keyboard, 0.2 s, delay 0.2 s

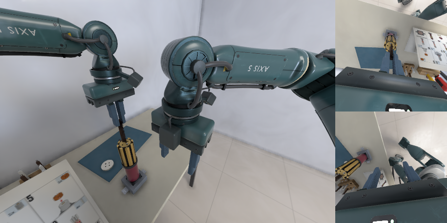R 23 227 174, -1 100 0, 80 1 -60, 64. L -149 193 285, 0 100 0, -59 -1 -80, 10. Base. Head -9 29. Camera 530, 0 49 87, 100 0 0

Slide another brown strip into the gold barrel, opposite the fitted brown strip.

L> d2 f5 s1 x10
